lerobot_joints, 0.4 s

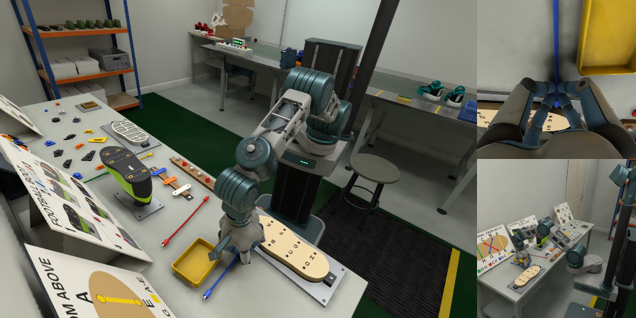R joints -50 54 52 75 2 66 131, 600 94 23, -23 0 -97, -70 -69 16, 12, tips 0 -16 158, 16 0 158, 0 16 158, -16 0 158. Torso joints 577. Base. Camera 982 288 609, -70 -43 -57, -56 82 7
{"j1.pos": -50.1, "j2.pos": 53.8, "j3.pos": 51.5, "j4.pos": 74.8, "j5.pos": 1.7, "j6.pos": 66.0, "j7.pos": 131.0, "grip.pos": 8, "thumb_x.pos": 0.0, "thumb_y.pos": -15.5, "thumb_z.pos": 157.7, "index_x.pos": 16.2, "index_y.pos": 0.0, "index_z.pos": 157.7, "middle_x.pos": 0.0, "middle_y.pos": 15.9, "middle_z.pos": 157.5, "ring_x.pos": -15.8, "ring_y.pos": 0.0, "ring_z.pos": 157.6, "t1.pos": 577.3, "forward.pos": 0.0, "left.pos": 0.0, "turn_left.pos": 0.0}

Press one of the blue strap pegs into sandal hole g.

{"j1.pos": -52.4, "j2.pos": 60.2, "j3.pos": 44.9, "j4.pos": 80.2, "j5.pos": -6.5, "j6.pos": 62.7, "j7.pos": 130.1, "grip.pos": 0, "thumb_x.pos": 0.0, "thumb_y.pos": -10.6, "thumb_z.pos": 155.2, "index_x.pos": 8.7, "index_y.pos": 0.0, "index_z.pos": 154.6, "middle_x.pos": 0.0, "middle_y.pos": 8.4, "middle_z.pos": 154.0, "ring_x.pos": -8.2, "ring_y.pos": 0.0, "ring_z.pos": 154.1, "t1.pos": 577.4, "forward.pos": 0.0, "left.pos": 0.0, "turn_left.pos": 0.0}
